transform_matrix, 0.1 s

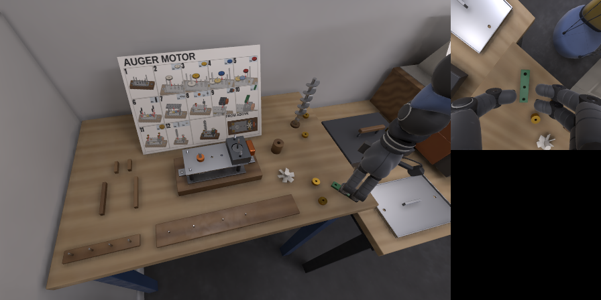R 626 -442 45, -3 7 -100, -43 90 8, 30, tips 0 -27 159, 15 25 160, -15 26 160. Base. Camera 530 35 588, 53 -28 -80, -42 -91 4
matrix: -0.903 -0.428 -0.033 0.626 -0.430 0.900 0.072 -0.442 -0.001 0.079 -0.997 0.045; gripper: 0.030; thumb: 0.000 -0.027 0.159; index: 0.015 0.025 0.160; middle: -0.015 0.026 0.160
base: 0.000 0.000 0.000

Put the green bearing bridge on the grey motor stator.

matrix: -0.903 -0.429 -0.033 0.627 -0.430 0.900 0.072 -0.442 -0.001 0.079 -0.997 0.041; index: 0.015 0.026 0.159
base: 0.000 0.000 0.001
